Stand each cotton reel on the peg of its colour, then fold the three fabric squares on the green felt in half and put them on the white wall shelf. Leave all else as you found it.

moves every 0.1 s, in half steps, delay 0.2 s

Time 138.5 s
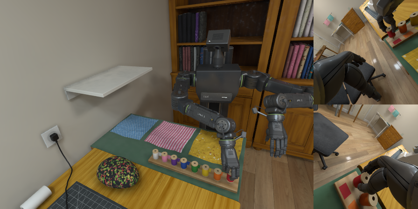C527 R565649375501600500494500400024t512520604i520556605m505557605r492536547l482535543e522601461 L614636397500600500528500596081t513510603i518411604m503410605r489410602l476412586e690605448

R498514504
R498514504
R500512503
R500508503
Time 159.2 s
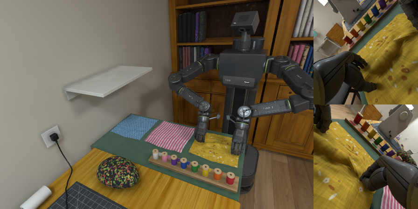C527 R552663447499600497455497411000t511537601i518540604m502540604r489545603l475546593e523598530 L590663427499600499552501585060t514496605i518424606m503423605r490423602l477422590e673594429

R503496503t500488501i499512500m501510500r501509499l502507499
Rl501503499 Lt500499500
R501498501m500504500
hold
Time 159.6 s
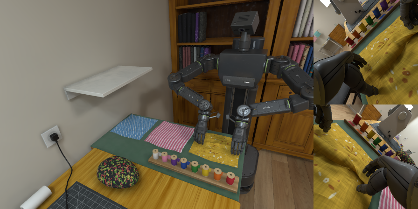C527 R552662448499600497455497411035t513514605i518562606m503562605r489563602l476565592e522598531 L590662427498600497551503586067t513501604i518422605m503421605r490421602l477420590e672594429

Rr500501500
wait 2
R501502501 L501502501
R501506501 L501506501
R501508501 L501508501
hold
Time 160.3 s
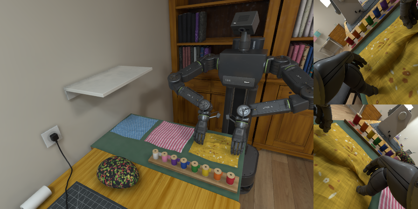C527 R552662448499600497455497411039t512513604i517565606m503566605r490566602l477568592e522598531 L590662427498600497551503586066t513500604i518422605m503421605r490421602l477420590e672594429

hold
hold
hold
hold
R501502501 L501500501
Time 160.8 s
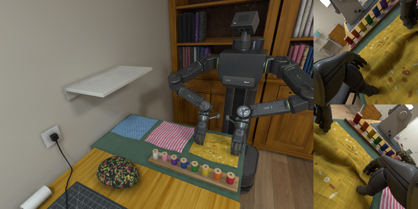C527 R552663448499600497455497411039t512513604i517565606m503566605r490566602l477568592e523598531 L590663427498600497551503586066t513500604i518422605m503421605r490421602l477420590e672595429

R501504501 L500502500
R501506501 L500504500
R500508500 L500506500
L501506501
R500506500t501496500i500503500m500503500r500503500l500503500 Lt500503500i500497500m500497500r500497500l500498499
Rt501490500i500509500m500509500r500508500l501506500 Lt500509499i500492499m500492500r500492500l500493497
Rt501482500i500514500m500514500r500514500l500510499 Lt500513497m500490500r500489500l500492496
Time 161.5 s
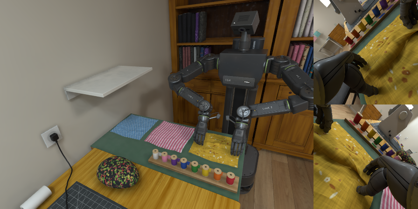C527 R553663448499600497455497411040t512513604i517565606m503566605r490566602l477568592e523599530 L590663427498600497551503586066t513500604i518422606m503421605r490421602l477420590e672595430

Rt501475499i500517500m500517500r500514500l500512497 Lt500515496i500493499m500492500
Rt502469495i500514499m500516500r500514500l500511496 Lt500515495
R504506507t502469491i500509498l500509496 Lt501510497
Rr500507499l500506497 Lt501502499
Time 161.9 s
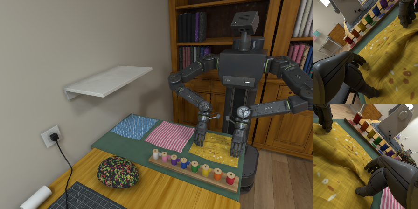C527 R552663447499600497455497411059t512508605i517580606m503579606r490579603l477578591e523598530 L590664427498600498551503586081t513507603i518413605m503412605r489411602l477413586e672595429

Rt500493496i500502499 Lt500496503
R500502500t499507504m500502500 L500502500t500494503
R500504500t499511506r500501500 L500504500
Rt499510505 Lt499496502
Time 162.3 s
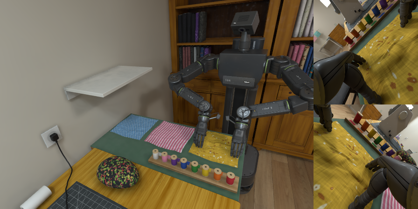C527 R553664448499600497455497411080t514478597i517585605m503589606r489589602l477587586e523599531 L590664427498600497551504586081t513515601i518411604m503410605r489410602l477412586e672595430

Rm500503499 Lt499495502
Rt499505502 L500506500
R500506500t499506502 Lt499495502m501501501
Rt499507502m500501500 Lt499494502
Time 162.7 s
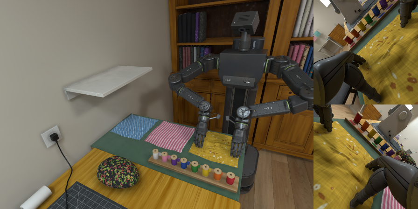C527 R553664448498600497455496411080t513485602i517585605m503589605r489590602l477587586e523599531 L590664427498600497551503586081t513513602i518411604m503410605r489410602l477412586e672595430

Rt499508503i501505499m500499501 L500504500
Lt499494502m501502500
R499504499t499509503i501505498 Lt499493502
Rt499510503i500501499m501498500
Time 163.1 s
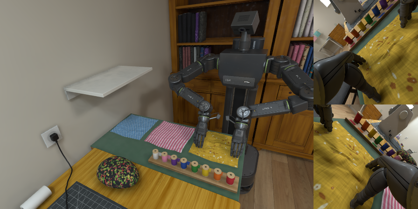C527 R553664448499600497455497411080t513485602i517587605m503591605r489590602l477587586e523599530 L590664427498600497551504586081t513513602i518411604m503410605r489410602l477412586e672595430

Rt499511503i500499500m501497500
Lt500492503
Rt500512504 Lm502503501
Rt500512504 Lt500491503
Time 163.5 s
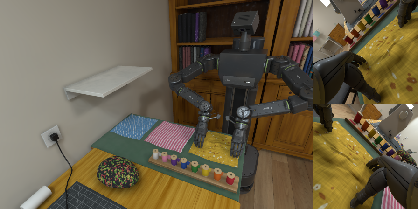C527 R553664448499600497455497411080t513486602i518590604m503591605r489590602l477587586e523599530 L590664427498600497551503586081t512513602i518411604m503410605r489410602l477412586e672595430

Rt500513504m500497501
R497504500 Lt500491503
R497500500500500500500t500513504 L500500500501502499500
R496496501 L500496500t500491503
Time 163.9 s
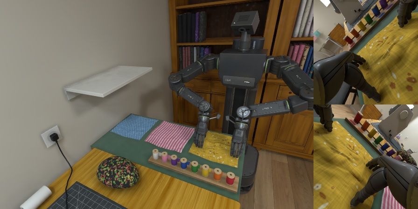C527 R553664448499600497455497411080t512487602i518589604m504590605r489590602l477587586e523599530 L590664427498600497551503586081t513512603i518411604m504410605r489410602l477412586e672595430

R498496504 L499494499
R501498507t500510503 Lm500502500
Rm500501500
Rt499505501m500502500 Lt500497501m499499500
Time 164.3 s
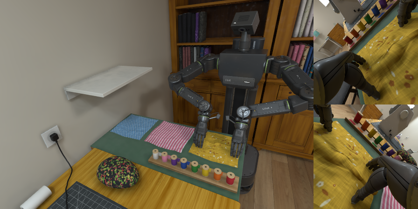C527 R552664448499600498455498411080t513493604i518589604m504588606r489590602l477587586e523599531 L590664427499600498552502586081t513508604i518411604m505411606r489410602l477412586e672595430

Rt499503501 Lt500499500m499498500
Rt499501500 Lt500501500
Rt499500500 Lt500502499
Rt500499499 Lt500503499
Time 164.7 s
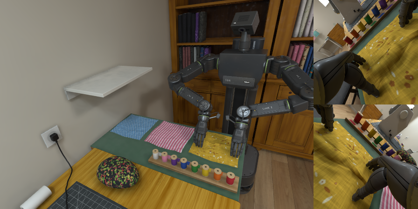C527 R553663448499600498455498411080t513496605i518589604m504589606r489590602l477587586e523599531 L590663427499600498552502586081t513505605i518411604m504411606r489410602l477412586e672595429

Rt500497499 Lt500504499
Rt500497499 Lt500504499
R501502501501500501500t500505500i500490502m500495500r500495500l500497502 L500502503t500497500i500505501m500505500r500505500l500503502
R503506503 L500506503
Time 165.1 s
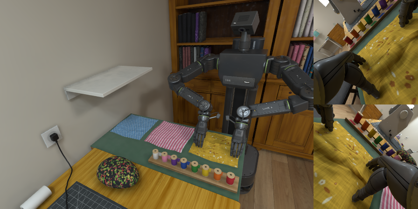C527 R553663448499600498455498411080t513495605i518589604m504590606r489590602l477587586e523599531 L590663427499600498552502586081t513507604i518411604m503411606r489410602l477412586e672595429

R504506504r500495500l500496502 L500508503499500499500t500493501i500506501l500503502
R503506503t500506500i500495500m500496500r500495500l500496502 Lt500493501i500505500m500504500r500504500l500504502
Rt500507501i500496500r500495500 Lt500493501i500504500m500504500r500504500
Ri500496500m500495500r500495500 Li500504500m500505500r500504500l500503502
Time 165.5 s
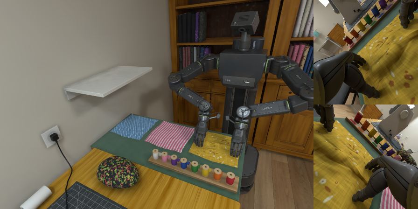C527 R553664449499600498455498411074t512496604i518579606m503587605r490585602l477583588e523599531 L589664427499600498552502586078t512506604i518417606m503414605r490415602l477415588e672595430

Rt500507500i500496500m500495500r500495500l500498501 L500506500500500500500i500504500m500505500r500504500l500502501
Ri500496500m500495500r500495500l500498501 Lt501493501i500504500m500505500r500504500l500503501
Rt501502501i500496500m500494501r500495500l500497501 Lt501497501i500504500m500505500r500504500l500504502
Ri500495500m500494500r500495500l500496502 Li500504500m500506500r500504500l500505502
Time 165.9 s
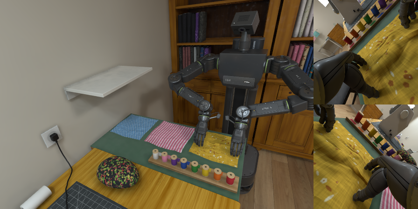C527 R553664449499600499455498411071t512497604i518576605m503584605r490579602l477581589e523599531 L589664427499600498552502586074t512506604i518422606m503416605r490419602l477419589e671595430

Ri500495500r500495500 Li500505500r500504500l500505501
Ri500495500m500495500r500495500l500493501 Lt501497501m500506501r500505500l500505501
Rt501501500m500495500r500495500l500493501 Li500505500r500505500l500504500
Ri500495500m500495500r500495500l500494500 Lt501497501i500505500m500506500r500505500l500504500
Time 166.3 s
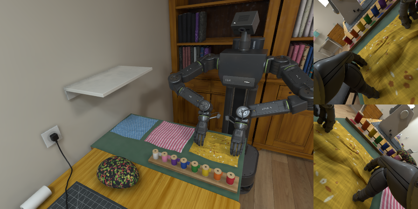C527 R553664449499600499455498411067t512496604i518573605m504579605r490573602l476577591e523599531 L589664427499600498552502585072t512507604i517425605m503419605r490424602l477425592e671595430

Ri500495500m500495500r500495500l500495500 Li500505500m500505500r500505500l500504500
Rm500495500r500495500l500495500 Li500505500r500505500l500504500
Rm500495500r500495500l500495500 Lt501498500m500505500r500505500l500504500
Ri500495500m500495500r500495500l500495500 Li500505500m500505500r500505500l500504500
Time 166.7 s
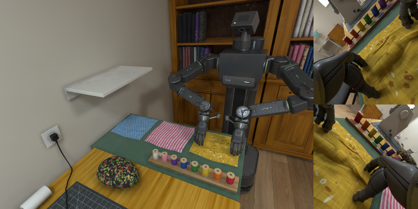C527 R553664448499600498455498411065t512496604i518571605m504576605r490567602l477569592e523599531 L589664427499600498552502585069t512507604i517429605m503422605r490430602l477431592e671595430

Rm500495500r500495500l500495500 Li500505500m500505500r500505500l500504500
Rm500495500r500495500l500495500 Lm500505500r500505500l500504500
Ri500495500m500495500r500495500l500495500 Lm500505500r500505500l500504500
Ri499500500r500495500l500495500 Li501500500m500505500r500505500l500504500
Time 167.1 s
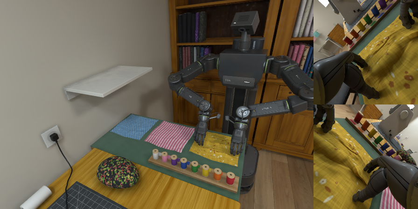C527 R553664448498600498455498411063t512496604i518570605m504573605r490561602l476562592e523599531 L589664427499600497552503585068t512507603i517430605m503424605r490437602l477436592e671595430

Rm500495500r500495500l500495500 Lm500505500r500505500l500504500
Rr500495500l501495500 L503506503r500505500l500505500
Rr500495500l501494500 Lt501489502i500504500m500502500r500491500l500490500
Rt501518501i500492499r500512500l500512500 Lt501471502i499513499m500507500r500489500
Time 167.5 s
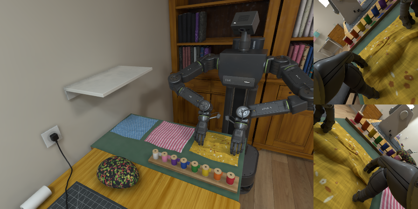C527 R553664449498600498455497411062t512496604i518569605m503572605r490555602l476556592e523599531 L589664427499600497552503585067t512507603i518430605m504425605r490443602l477441592e671595430

Rt502535499i500484498m500491499 Lt503455497i499521497m500512499
Rt503549492i500477495m500487498 Lt504451492i499522495m500513498l500497499
Rt504547489i500481495m500487497r500502500l501502499 Lt504454489i500515495m500510498r500502500l500503500
Rt505542482i500481493m500483496r500494500l500494500 Lt505463482i500519494m500518497r500507500l500508500
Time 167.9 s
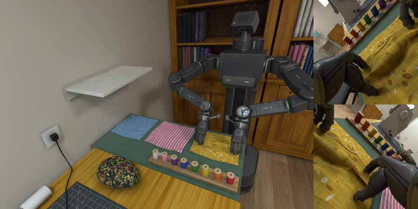C527 R554663450499600499455498411045t512505605i517559604m504566605r490563602l476564592e523599531 L590663428500600498552502585040t511492606i517445604m504433605r490434602l477432592e671595430

Rt503521488i499484495m500484497r500488500l500488500 Lt502482489i500516495m500516498r500513500l500513500
Rt503516491r500485500l500485500 Li498518494r500516500l500515500
Rt503517491i498482494m500489498r500487500l500488500 Lt503485491i495518493m500509498r500514500l500514500
Rt504519489i499480492m501490498r500490500l501490500 Lt503485491i494518493m500509498r500511499l500510500
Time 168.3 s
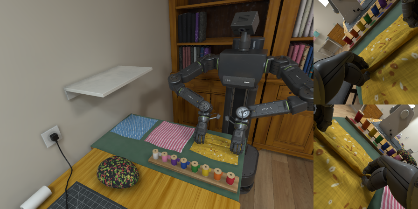C527 R553664448499600499455498411000t514539598i518547602m503552602r490559602l476560592e523599531 L589664427499600498552502586000t513459597i521453603m503448602r490440603l477439592e671595430

Rt504521487i499479491m501490497r500493500 Lt504484491i494519493m501509498r500507499l501507500
Rt504523486i498478490m501490497r500495500l500494500 Lt505482489i495521491m501510497r500506500l501505500
Ri498477489m500489496r500496500 Lt506480488i497523489m501511496r500505500l500505500
Rt504525485i498476489m501489496r500496500l500496500 Lt506478486i497524488m501512495r500505500l500505499
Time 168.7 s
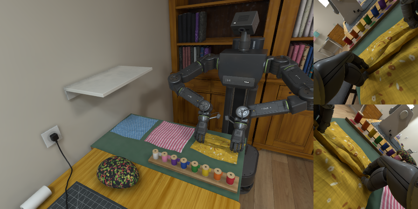C527 R553664449499600498455497411000t513537600i517546604m504546603r489544603l477545592e523599531 L589664428499600498552503585000t511459598i518455605m503452604r490456602l477454592e671595430

Rt504526484i497475489m501489496r500496500l501497500 Li496524488m501512495
Rt504527483i497474488 Lt507477486
R503508503i497474487m500491496 Lt507476485i496525486m500512494
Rt504530482i497473486m502491496 Lm500512494
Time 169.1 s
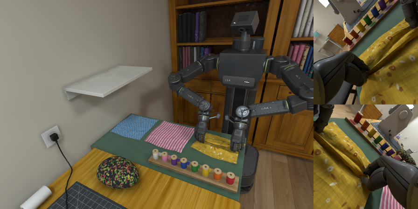C527 R553663449498600498455497411000t514536601i518545606m504542603r489539603l477541592e523599531 L589664428499600497552503585000t511460599i519457606m504454605r489461602l477459592e671595430

Rt505530481 Lt507475484m500513494
hold
Rt505532480i496472485m502491495 Li496525486
Rm502491495
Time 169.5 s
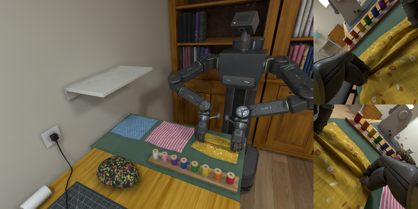C527 R553663449498600498455497411000t514535602i518545606m503539604r489538603l477540592e523599531 L589663428499600497552503585000t510460599i519457606m503454605r490462602l477460591e671595430

Ri496472484 Li496526486
R501504501 L506504500t507474484
R503498500 L506498500m502513493
R503490500 L506490500t508473483i496526485
R503480500 L506480500m502513493
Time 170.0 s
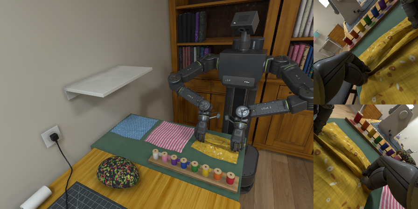C527 R553663449499600498455497411000t514536602i519545606m503538604r489538603l477540592e523599531 L589664428499600497552503585000t510461600i519457606m503455605r490462602l477460591e671595430

R501468501 L506468500
R501458501 L504458502
R500454503m501491494 L503452500m500515492
R499450501 L503450500i495525485e507470493
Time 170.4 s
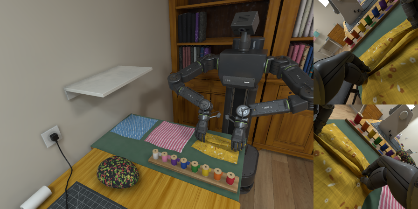C527 R553661448499600499455498411000t514536602i519546607m503538604r489538603l477540592e522598531 L589662427499600498552502586000t510460600i519458606m504454606r490462602l477460591e672594429

R499450499496500501500 L501448499499500501500e500466494
R499448499494500503500 L501448499496500504500e497458494
R499448499 L500448497494500503500t508473482e499450493
R497446497494502503500 L500448497493500504500e495442494
